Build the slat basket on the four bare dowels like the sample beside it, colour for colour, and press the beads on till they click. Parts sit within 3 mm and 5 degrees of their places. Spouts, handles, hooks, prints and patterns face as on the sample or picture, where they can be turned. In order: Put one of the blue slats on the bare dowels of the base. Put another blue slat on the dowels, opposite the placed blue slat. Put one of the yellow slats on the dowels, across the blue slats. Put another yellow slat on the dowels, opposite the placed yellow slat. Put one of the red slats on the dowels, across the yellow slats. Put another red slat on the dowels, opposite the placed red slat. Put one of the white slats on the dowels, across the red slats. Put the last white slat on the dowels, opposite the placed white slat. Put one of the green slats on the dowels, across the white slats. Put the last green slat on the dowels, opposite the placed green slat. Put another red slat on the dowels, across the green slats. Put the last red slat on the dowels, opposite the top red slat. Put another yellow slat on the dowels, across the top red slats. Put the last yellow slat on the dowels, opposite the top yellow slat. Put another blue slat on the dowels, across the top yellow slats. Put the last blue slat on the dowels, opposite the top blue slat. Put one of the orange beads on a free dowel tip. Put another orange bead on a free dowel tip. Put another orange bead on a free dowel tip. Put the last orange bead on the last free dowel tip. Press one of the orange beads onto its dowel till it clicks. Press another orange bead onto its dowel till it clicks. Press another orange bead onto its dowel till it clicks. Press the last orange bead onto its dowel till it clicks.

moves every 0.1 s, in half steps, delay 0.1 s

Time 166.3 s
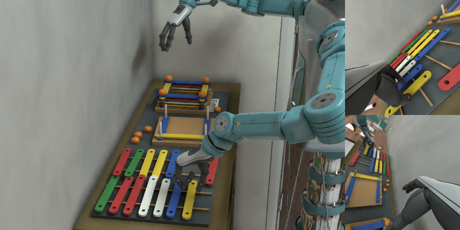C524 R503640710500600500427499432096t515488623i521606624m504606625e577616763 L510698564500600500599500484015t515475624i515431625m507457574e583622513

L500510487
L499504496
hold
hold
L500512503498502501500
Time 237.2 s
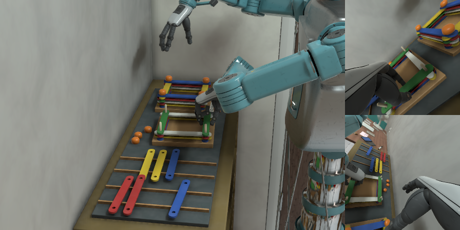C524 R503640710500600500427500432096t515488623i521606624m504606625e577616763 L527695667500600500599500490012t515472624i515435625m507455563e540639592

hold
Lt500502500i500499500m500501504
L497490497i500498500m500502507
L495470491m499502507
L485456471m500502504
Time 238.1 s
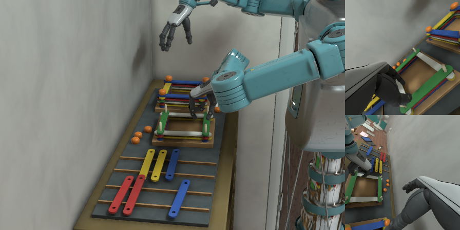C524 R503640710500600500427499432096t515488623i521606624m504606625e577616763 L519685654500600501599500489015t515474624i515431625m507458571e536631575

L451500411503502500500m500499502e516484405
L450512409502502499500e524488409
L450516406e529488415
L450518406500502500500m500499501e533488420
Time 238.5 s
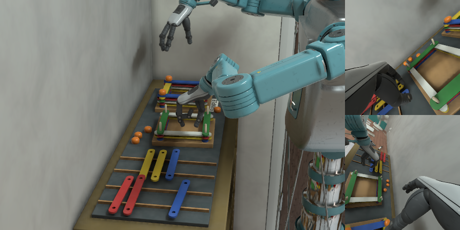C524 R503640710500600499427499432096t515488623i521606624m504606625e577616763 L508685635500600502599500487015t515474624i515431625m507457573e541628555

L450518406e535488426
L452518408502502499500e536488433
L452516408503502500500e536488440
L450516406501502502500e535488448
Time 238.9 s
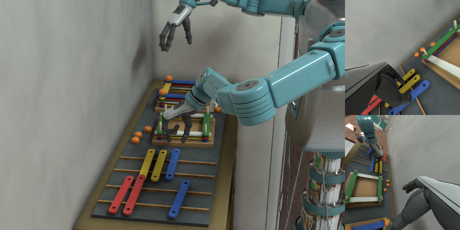C524 R503641710500600500427499432096t515488623i521606624m504606625e577616763 L498688615501600503599500485015t515474624i515431625m507457574e548626540

L450516406500502500500e532488456
L450516409500502500500e528488465
L450516409501502502500e523490471
L450516406
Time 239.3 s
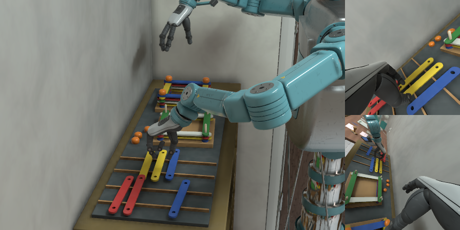C524 R503640710500600500427499432096t515488623i521606624m504606625e577616763 L487692595500600503599500484015t515474624i515431625m507457574e554623532

L450516406502502499500
L453514412
L456516420501502502500
L466516435
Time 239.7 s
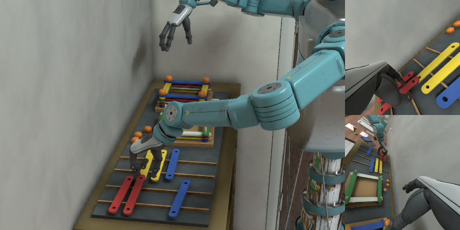C524 R503640710500600500427499432096t515488623i521606624m504606625e577616763 L476695576501600504598500482015t515474624i515431625m507457574e556622530

L479518458
L491516482
L496508495
hold
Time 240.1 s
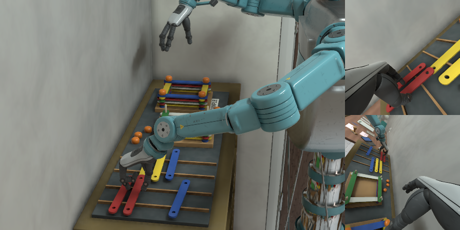C524 R503640710500600500427499432096t515488623i521606624m504606625e577616763 L472699568500600505598500482015t515474624i515431625m507457574e556624531

hold
L500508503
L500516503
L500514500
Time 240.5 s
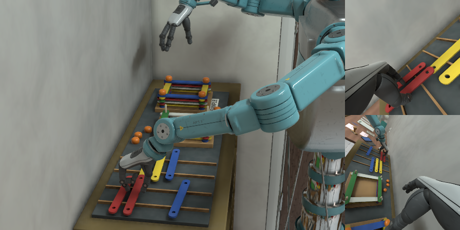C524 R503640710500600500427499432096t515488623i521606624m504606625e577616763 L472700569500600504598501482015t515474624i515431625m507457574e555624531

L502508499
L507504499
L512502498
L512500498
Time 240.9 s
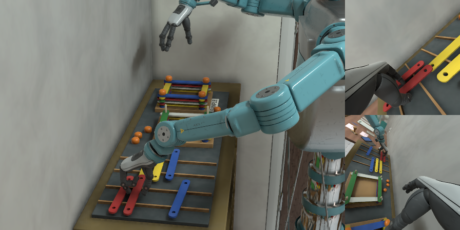C524 R503640710500600500427499432096t515488623i521606624m504606625e577616763 L473701568500600504598501482015t515474624i515431625m507457574e556625531

L507500499e502492496
L500502500
L493504501
L493506501
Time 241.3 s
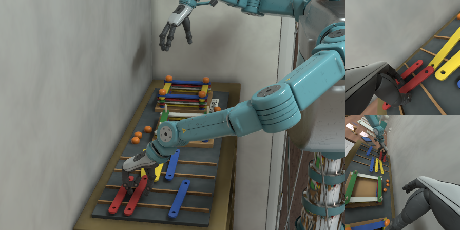C524 R503640710500600500427499432096t515488623i521606624m504606625e577616763 L473702568500600504598501482015t515474624i515431625m507457574e556624531

L497508500
hold
hold
hold
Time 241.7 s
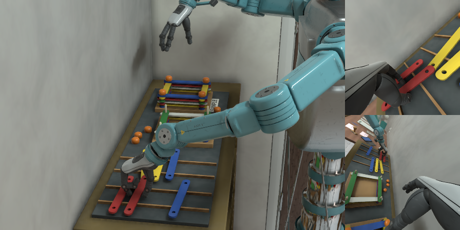C524 R503640710500600500427500432096t515488623i521606624m504606625e577616763 L473703568500600504598501482015t515474624i515431625m507457574e555625531

L500500500502508499500t500496500i500504500
L500500500502514499500
L500500500500510500500
Lt500497500i500504500
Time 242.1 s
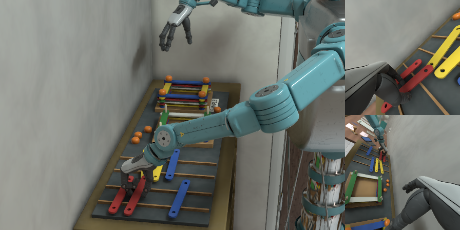C524 R503640710500600500427500432096t515488623i521606624m504606625e577616763 L473703568501600505597500476011t515471624i515434625m507457574e555624531

L500500500t500497500
L500498500t500501500i500501500
L500484500t501495498i501505498m500500499
L501470504500502500500t501489497i502511497m500500497
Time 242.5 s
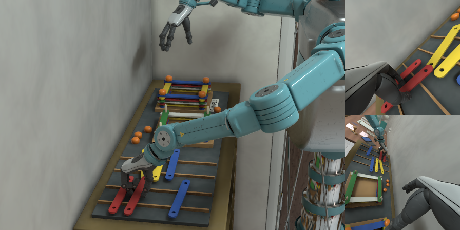C524 R503640710500600500427500432096t515488623i521606624m504606625e577616763 L473702568501600505597500476010t515471624i515436625m507457574e555624531

L510464525500514500500t501485496i502513496
L519466549500524500500t501486496m500500497
L523472561498530501500t502486496i502514496m500500497
L525480570498534501500m500500497
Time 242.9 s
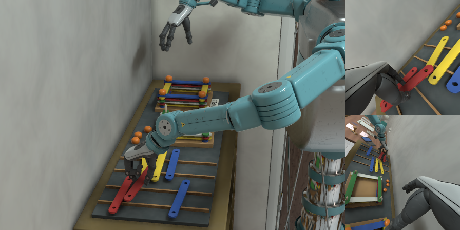C524 R503640710500600500427500432096t515488623i521606624m504606625e577616763 L476695577501600504592501461007t515469624i516437625m507457570e556621530

L528486573500536500500m500500497e488492510
L528486573500536500500t501486496m500500497
L526486571500534500500
L528488573499534498500m500500497
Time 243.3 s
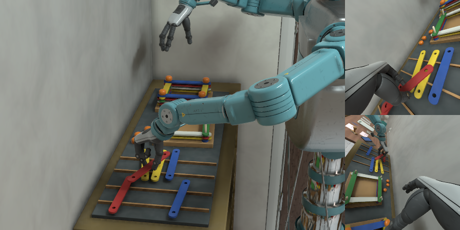C524 R503640710500600500427500432096t515488623i521606624m504606625e577616763 L483692592502600503579501439008t515469624i516437625m507456566e553620532

L526486571500536500500
L526484571500536500500
L526484571500536500500m500499498
L529486571500536500500e477496529
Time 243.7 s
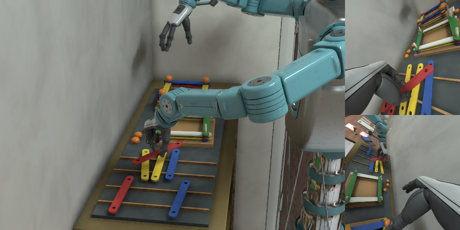C524 R503640710500600500427500432096t515488623i521606624m504606625e577616763 L488688607502600502560500420008t515469624i516437625m507456564e549621537

L528486573500534500500e477492529
L526486571498534501500
L528486570498536501500
L526484571501536502500
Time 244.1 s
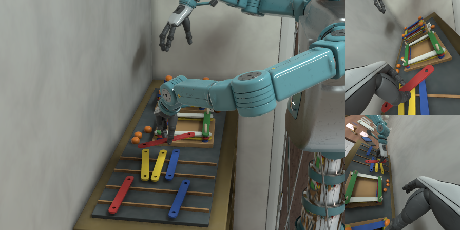C524 R503640710500600500427500432096t515488623i521606624m504606625e577616763 L495685623501600500537500407008t515469624i516437625m507455563e544620545

L526486571500534500500
L526486571500534500500
L526486571500534500500
L528488570501534502500
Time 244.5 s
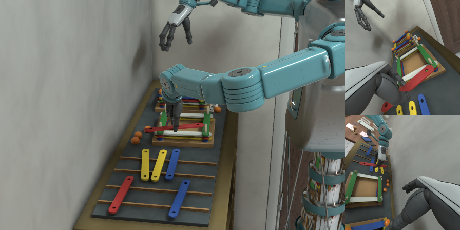C524 R503640710500600500427500432096t515488623i521606624m504606625e577616763 L501682638501600500512500401008t515469624i516437625m507455563e539622555

L526488564501532502500e480498552
L522490556500528500500
L515494541500522500500
L511502527500514500500
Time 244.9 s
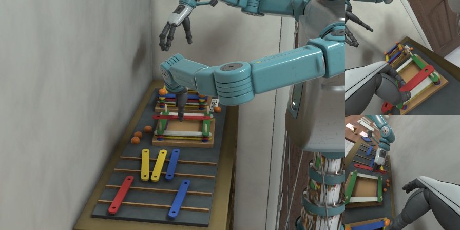C524 R503640710500600500427500432096t515488623i521606624m504606625e577616763 L506680650501600500491500400008t515469624i516437625m507455563e536622565

L504502512
hold
hold
L500516500501498502500
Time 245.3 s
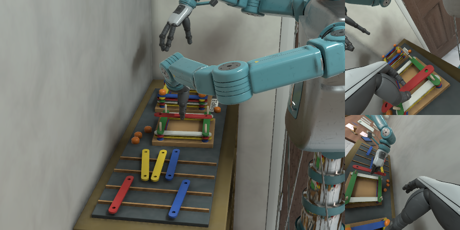C524 R503640710500600500427500432096t515488623i521606624m504606625e577616763 L506681651501600500489500401008t515469624i516437625m507455563e535622566

L500532497501494502500
L500530497
L500520500
L498514501t503486496
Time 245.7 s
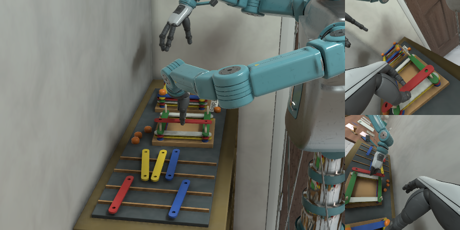C524 R503640710500600500427500432096t515488623i521606624m504606625e577616763 L506686651500600501492501400008t515469624i516437625m507455563e536625566

L500512500
hold
hold
hold
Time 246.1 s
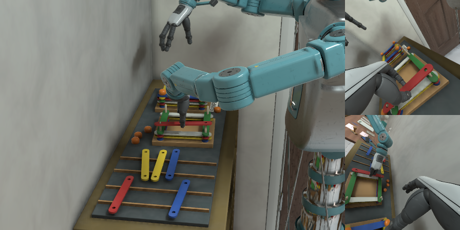C524 R503640710500600500427500432096t515488623i521606624m504606625e577616763 L506688651500600501492500400008t516469624i516437625m507455563e536626566

L500496500
L500486500
L500468500
L500454500
L500466500
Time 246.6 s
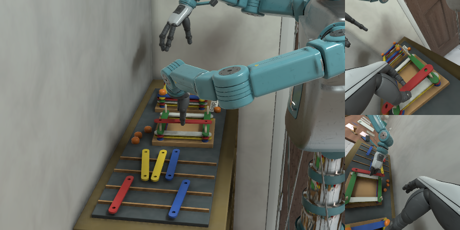C524 R503640710500600500427500432096t515488623i521606624m504606625e577616763 L506683651500600501492500400008t516469624i516437625m507455563e536623566

hold
L500498500
Le498492501
L500500500
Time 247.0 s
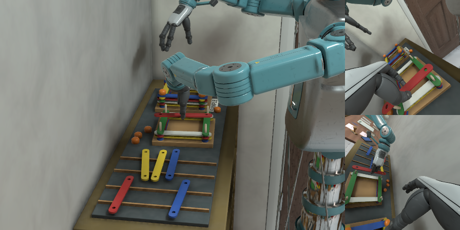C524 R503640710500600500427500432096t515488623i521606624m504606625e577616763 L506680651500600500492500400008t516469624i516437625m507455563e536622565

hold
L500502500500502500500
L500504500500506500500
L500506500500510500500t500486496
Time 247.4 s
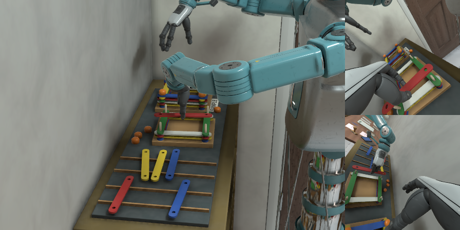C524 R503640710500600500427500432096t515488623i521606624m504606625e577616763 L506680651500600500491500400008t516469624i516437625m507455563e536622566

hold
hold
hold
L500516500497498500500
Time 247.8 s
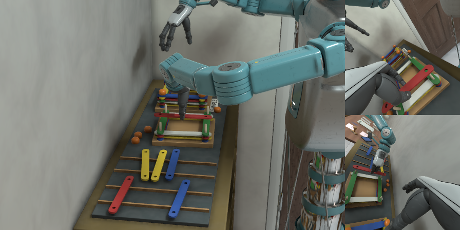C524 R503640710500600500427500432096t515488623i521606624m504606625e577616763 L506681651500600500487500401008t515469624i516437625m507455563e535622566

L500530500
L500530500500498500500
L499520498
L499512498
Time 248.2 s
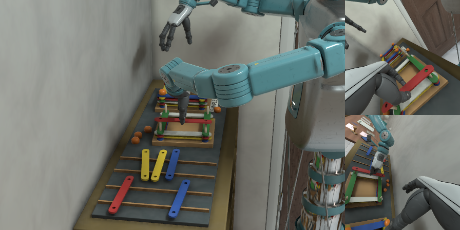C524 R503640710500600500427500432096t515488623i521606624m504606625e577616763 L506686651500600500488500401008t515469624i516437625m507455563e536625567

L500510500
L501508502
hold
L500500500
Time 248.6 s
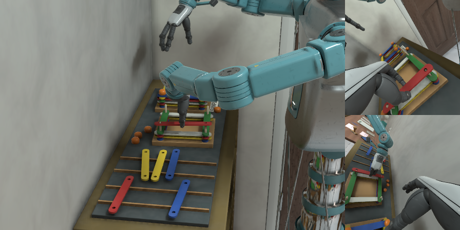C524 R503640710500600500427499432096t515488623i521606624m504606625e577616763 L506688651500600500488500401008t515469624i516437625m507455563e536626567

hold
L500502500
L500514500
L500526500
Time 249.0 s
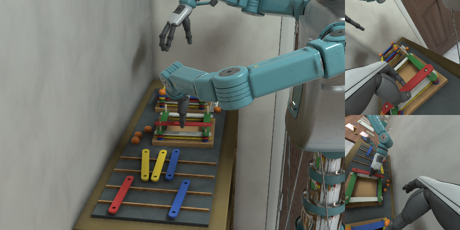C524 R503640710500600500427499432096t515488623i521606624m504606625e577616763 L506688651500600500488500401008t515469624i516437625m507455563e536627568

L500526500
L500520500
L500512500
hold
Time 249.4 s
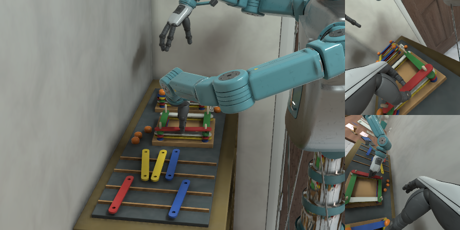C524 R503640710500600500427500432096t515488623i521606624m504606625e577616763 L506693651500600500488500401008t515469624i516437625m507455563e537629568

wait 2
Lt501493498i501507498
Lt501500500i500501500
Lt500501500i500499500
Lt500501500i500498500
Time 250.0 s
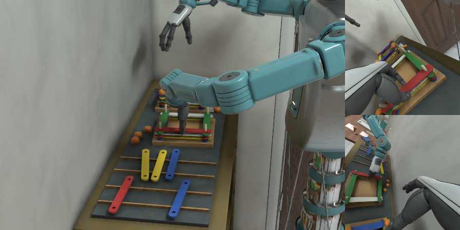C524 R503640710500600500427499432096t515488623i521606624m504606625e577616763 L506694651500600500488500401010t516471624i516436625m507455563e537629568

Lt500502500i500498500
Lt500503500i500497500
Lt500506500i500495500m500501504
Li500495500m500502507
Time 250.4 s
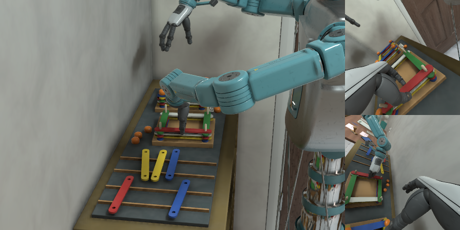C524 R503640710500600500427500432096t515488623i521606624m504606625e577616763 L506694651500600500488500401014t515473624i516433625m507455563e537629568

Lm499501509
Lt500502500
L499488498m500499504
L497468497500498500500e494476492
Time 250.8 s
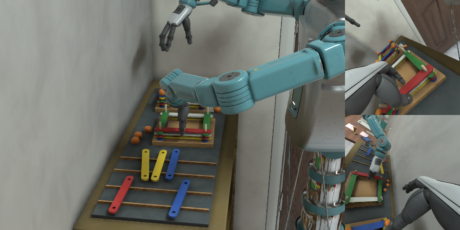C524 R503640710500600500427500432096t515488623i521606624m504606625e577616763 L506694651500600500488500401019t515477624i516429625m506457572e537629568

L491462482500490500500m500500502
L478478456500476500500i499500500
L467494437500468500500
L464504429500464500500
